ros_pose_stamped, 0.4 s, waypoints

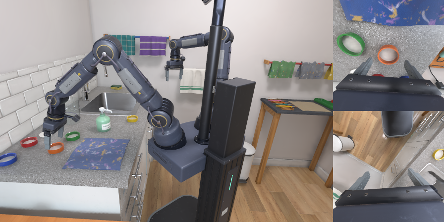R 428 -169 1155, 0 0 -100, 0 100 0, 110. L 346 611 966, 16 20 -97, -78 63 0, 92. Base. Camera -564 657 1451, 73 -56 -39, -60 -80 3
right_pose: {position: {x: 0.4276, y: -0.1693, z: 1.1548}, orientation: {x: 0.000, y: -1.000, z: 0.001, w: 0.001}}
right_gripper: {position: 0.1100}
left_pose: {position: {x: 0.3457, y: 0.6112, z: 0.9658}, orientation: {x: -0.427, y: 0.895, z: 0.055, w: 0.118}}
left_gripper: {position: 0.0920}
base: {forward: 0.0000, left: 0.0000, turn_left: 0.000}

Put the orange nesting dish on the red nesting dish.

right_pose: {position: {x: 0.4275, y: -0.1692, z: 1.1548}, orientation: {x: 0.000, y: -1.000, z: 0.001, w: 0.000}}
left_pose: {position: {x: 0.3482, y: 0.6118, z: 0.9299}, orientation: {x: -0.427, y: 0.895, z: 0.055, w: 0.117}}
left_gripper: {position: 0.0880}
base: {forward: 0.0000, left: 0.0001, turn_left: -0.001}
